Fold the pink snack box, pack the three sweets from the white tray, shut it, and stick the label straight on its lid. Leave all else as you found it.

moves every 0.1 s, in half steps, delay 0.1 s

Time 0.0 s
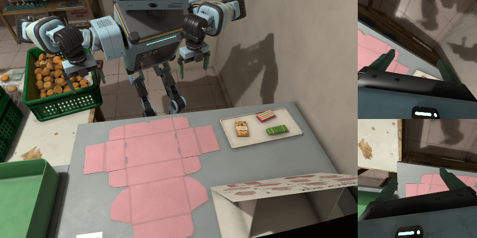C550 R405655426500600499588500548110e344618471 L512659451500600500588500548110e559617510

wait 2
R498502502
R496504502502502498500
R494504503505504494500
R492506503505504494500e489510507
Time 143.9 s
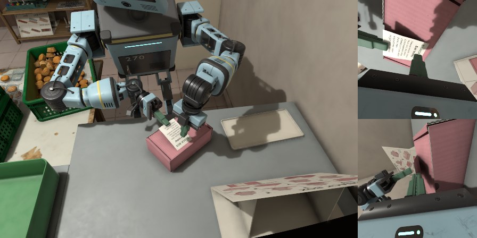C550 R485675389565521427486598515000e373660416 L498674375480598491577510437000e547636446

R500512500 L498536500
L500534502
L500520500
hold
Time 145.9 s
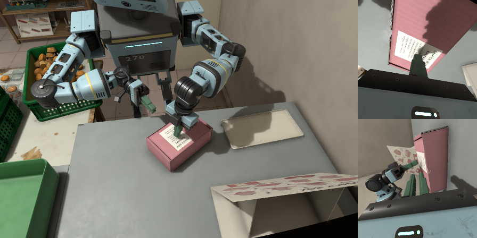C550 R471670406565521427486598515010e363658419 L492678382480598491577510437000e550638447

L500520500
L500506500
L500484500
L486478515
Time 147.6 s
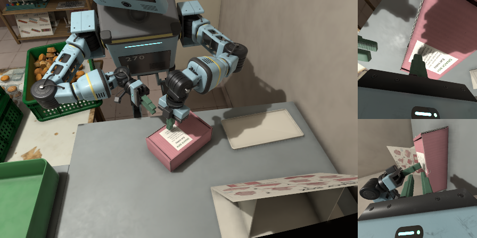C550 R471670405565521427486598515034e363658419 L486675391480598491577510437009e553636449

L539444576500500500540e560472542
L542446587500500500529e565472551
L543448591
L540452584502500500500
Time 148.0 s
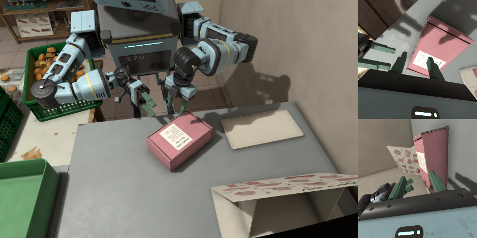C550 R471670405565521427486598515060e363658419 L495663408480597490577509437060e567630459

L525470553
L508490519
hold
hold
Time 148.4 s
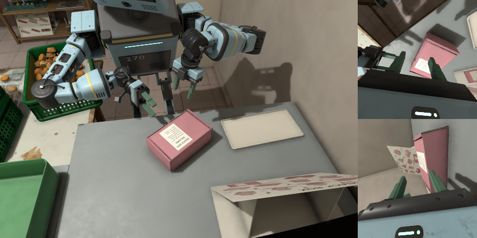C550 R471670405565521427486598515060e363658419 L499657417480598490577509437060e571629463

hold
hold
hold
hold
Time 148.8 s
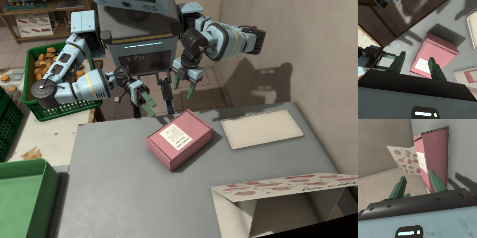C550 R471670405565521427486598515060e363658419 L499657417480598491577510437060e571629463

hold
hold
hold
hold
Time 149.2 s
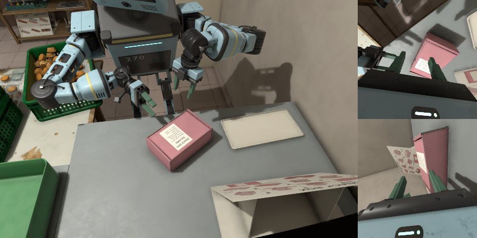C550 R471670405565521427486598515060e363658419 L499657417480598491577510437060e571629463

done
